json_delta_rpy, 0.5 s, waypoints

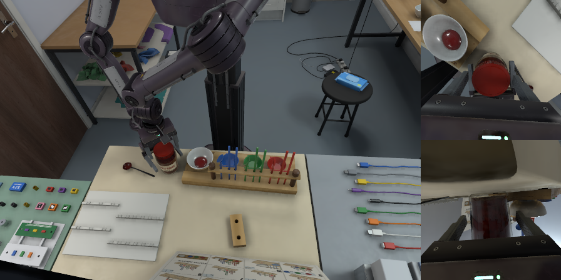R 355 -73 52, 51 84 -20, -86 52 0, 100. L 354 -74 120, -1 0 -100, 75 -66 0, 90. Base. Camera 788 339 831, -57 -29 -77, -36 93 -9

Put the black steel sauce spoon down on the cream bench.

{"right": {"position": {"x": -8.8, "y": -15.1, "z": 8.2}, "rotation": {"roll": -0.1, "pitch": 0.2, "yaw": 0.4}}, "left": {"position": {"x": 0.5, "y": 0.6, "z": 22.6}, "rotation": {"roll": 0.0, "pitch": 0.0, "yaw": -0.1}}, "base": {"forward": 0.1, "left": 0.1, "turn_left": -0.1}}
